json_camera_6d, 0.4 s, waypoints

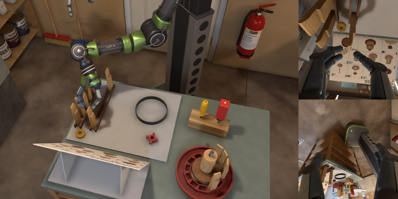R -396 -534 1663, 29 66 69, 67 -65 35, 126, tips 0 -75 146, 12 74 147, -12 74 147. L -276 25 1290, -18 93 31, 96 23 -13, 26, tips 0 22 146, 12 -21 147, -12 -21 147. Base. Camera 1233, 0 -60 -80
{"right": {"position": [-0.396, -0.534, 1.663], "rotation": [-0.680, -0.363, 0.637, 0.673, -0.654, 0.346], "gripper": 0.126, "thumb": [0.000, -0.075, 0.146], "index": [0.012, 0.074, 0.147], "middle": [-0.012, 0.074, 0.147]}, "left": {"position": [-0.276, 0.025, 1.290], "rotation": [0.197, -0.270, 0.942, 0.963, 0.234, -0.135], "gripper": 0.026, "thumb": [0.000, 0.022, 0.146], "index": [0.012, -0.021, 0.147], "middle": [-0.012, -0.021, 0.147]}, "base": [0.000, 0.000, 0.000]}

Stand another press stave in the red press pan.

{"right": {"position": [-0.395, -0.534, 1.663], "rotation": [-0.680, -0.363, 0.637, 0.673, -0.654, 0.345], "gripper": 0.126, "thumb": [0.000, -0.075, 0.146], "index": [0.012, 0.074, 0.147], "middle": [-0.012, 0.074, 0.147]}, "left": {"position": [-0.274, 0.026, 1.289], "rotation": [0.190, -0.275, 0.942, 0.964, 0.232, -0.127], "gripper": 0.026, "thumb": [0.000, 0.022, 0.146], "index": [0.012, -0.021, 0.147], "middle": [-0.012, -0.021, 0.147]}, "base": [0.000, 0.001, -0.001]}
